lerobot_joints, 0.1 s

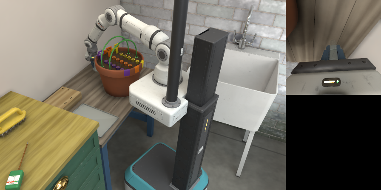R joints 1 73 66 -19 34 -115, 759 -57 80, 15 -18 -97, 78 62 0, 22. Torso joints 602. Base. Camera -576 920 1046, 52 -60 -61, -75 -67 1
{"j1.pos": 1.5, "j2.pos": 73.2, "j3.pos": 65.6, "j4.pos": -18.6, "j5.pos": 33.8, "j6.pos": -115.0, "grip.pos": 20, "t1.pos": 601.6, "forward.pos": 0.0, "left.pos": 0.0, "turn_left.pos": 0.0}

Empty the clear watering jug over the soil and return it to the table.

{"j1.pos": 0.9, "j2.pos": 70.9, "j3.pos": 65.7, "j4.pos": -17.3, "j5.pos": 36.8, "j6.pos": -113.5, "grip.pos": 0, "t1.pos": 601.9, "forward.pos": 0.0, "left.pos": 0.0, "turn_left.pos": 0.0}
